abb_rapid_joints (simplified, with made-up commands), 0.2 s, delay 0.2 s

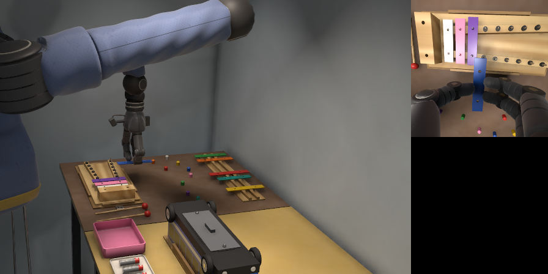R joints 104 18 -113 114 -71 7 123, 631 4 78, -3 -5 -100, 48 88 -6, 15, tips 0 -21 159, 15 17 160, -15 17 161. Torso joints 648. Base. Camera -524 -1239 719, 74 60 -31, 65 -76 6
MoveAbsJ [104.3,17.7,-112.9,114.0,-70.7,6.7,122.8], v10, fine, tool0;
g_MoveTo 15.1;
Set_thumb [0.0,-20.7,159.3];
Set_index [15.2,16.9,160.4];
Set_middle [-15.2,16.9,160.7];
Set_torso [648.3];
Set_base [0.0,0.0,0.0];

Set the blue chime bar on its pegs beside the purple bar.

MoveAbsJ [105.6,11.5,-114.2,114.4,-67.7,7.5,128.9], v150, fine, tool0;
g_MoveTo 0.1;
Set_thumb [0.0,-10.7,153.3];
Set_index [15.2,10.6,157.1];
Set_middle [-15.2,9.2,157.4];
Set_torso [647.5];
